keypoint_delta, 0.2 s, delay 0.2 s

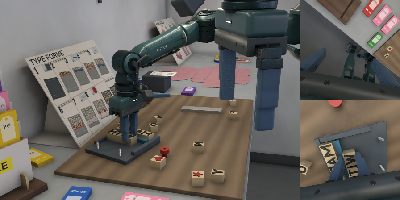R -69 380 892, 0 100 0, -57 0 -82, 27. L 118 142 425, 0 100 0, -14 0 99, 110. Base. Camera 430, -1 30 95, 100 3 0

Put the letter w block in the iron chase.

R500501500509500512491500488 L500500500 B500500500
